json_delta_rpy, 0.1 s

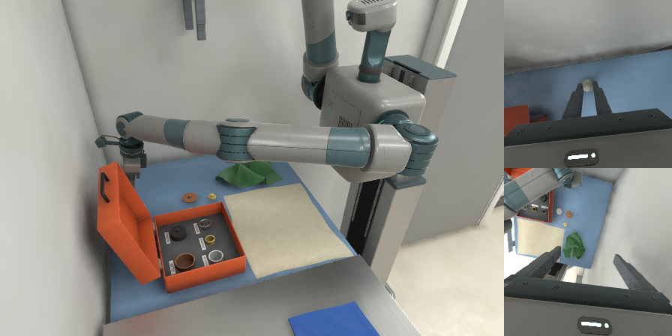R 503 -280 514, 0 0 -100, 9 -100 0, 128. L 781 -126 48, 21 0 -98, 1 -100 0, 23. Base. Camera 673 789 749, -26 -78 -57, -95 31 2

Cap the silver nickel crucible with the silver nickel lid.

{"left": {"position": {"x": 0.1, "y": 0.3, "z": -4.2}}}
